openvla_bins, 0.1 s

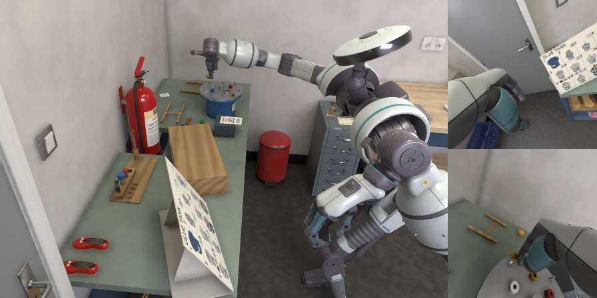R -70 -434 2070, -2 76 65, 22 -63 74, 0, tips 21 49 153, 25 68 155, 9 55 80. L 245 198 833, -3 83 56, 94 -16 29, 40, tips 21 -27 153, 30 -88 155, 6 -88 154. Base. Camera 1006, 3 -83 -56

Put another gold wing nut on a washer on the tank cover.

128 129 128 126 128 129 0 128 128 128 128 128 128 128 128 128 128 128 128 128 128 128 87 128 128 128 128 128 128 128 128 128 128 128 128
